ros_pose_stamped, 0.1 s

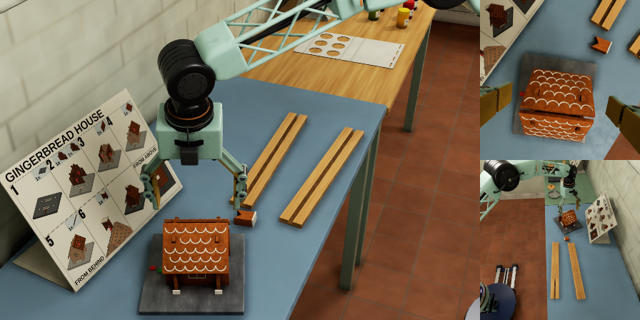R 861 599 183, 7 -14 -99, -92 -40 -1, 156. Base. Camera 367 1457 993, 34 -74 -58, -91 -41 -1
pose: {position: {x: 0.8606, y: 0.5993, z: 0.1833}, orientation: {x: 0.835, y: -0.545, z: 0.069, w: 0.039}}
gripper: {position: 0.1557}
base: {forward: 0.0000, left: 0.0000, turn_left: 0.000}

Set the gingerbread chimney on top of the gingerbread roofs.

pose: {position: {x: 0.8599, y: 0.5943, z: 0.1843}, orientation: {x: 0.835, y: -0.545, z: 0.069, w: 0.040}}
gripper: {position: 0.1157}
base: {forward: 0.0001, left: 0.0000, turn_left: 0.000}
